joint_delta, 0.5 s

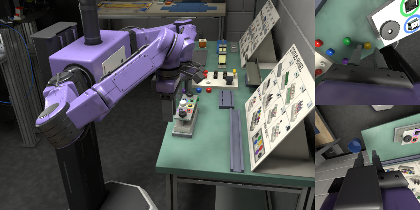R joints 105 63 104 113 -14 -146 -71, 421 -260 182, 0 0 -100, -6 100 0, 28. L joints 93 47 96 128 -44 -117 -96, 367 115 51, 0 0 -100, -60 -80 0, 36. Torso joints 656. Camera 662 -1039 672, -29 82 -49, 95 31 -4

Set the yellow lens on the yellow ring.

L452505479510421536481500
